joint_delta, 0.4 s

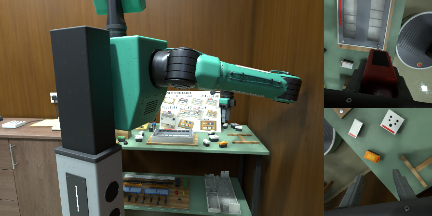R joints 71 52 -76 100 79 -91 -35, 588 -295 158, -1 0 -100, 99 -14 -1, 52. L joints 92 35 -95 119 90 -86 11, 471 95 220, -1 0 -100, -96 -30 1, 42. Torso joints 664. Base. Camera -608 -531 459, 87 46 -20, 46 -89 -2

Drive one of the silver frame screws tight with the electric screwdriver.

R500499500499500499500500 L494501496500493506499483 B500500500
